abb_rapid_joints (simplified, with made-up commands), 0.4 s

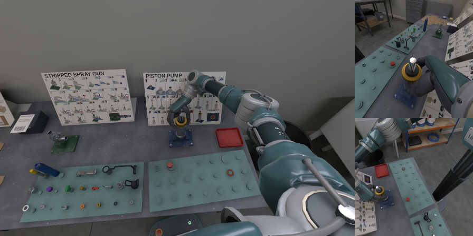R joints 59 28 -74 45 113 -88 -70, 518 -142 143, -51 0 -86, 3 100 -2, 52, tips 15 13 124, 24 80 126, 6 80 126, -10 40 66, -21 39 60. Torso joints 872. Base. Head -15 55. Camera 126 -22 782, 55 -15 -82, -26 -97 0
MoveAbsJ [59.1,28.2,-74.4,44.5,113.4,-88.1,-70.0], v10, fine, tool0;
g_MoveTo 52.0;
Set_thumb [14.9,13.2,124.4];
Set_index [24.2,80.0,125.6];
Set_middle [6.2,80.4,125.6];
Set_ring [-10.0,40.3,65.8];
Set_little [-21.2,39.4,59.7];
Set_torso [871.6];
Set_base [0.0,0.0,0.0];
Set_head [-15.0,54.9];

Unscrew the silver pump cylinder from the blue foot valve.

MoveAbsJ [47.3,51.0,-70.8,79.9,111.5,-45.4,-26.3], v400, fine, tool0;
g_MoveTo 51.9;
Set_thumb [15.1,12.8,124.4];
Set_index [24.1,79.9,125.6];
Set_middle [6.7,80.5,125.6];
Set_ring [-10.1,40.3,65.3];
Set_little [-21.7,39.2,59.1];
Set_base [-0.1,0.1,0.0];
Set_head [-14.9,54.9];
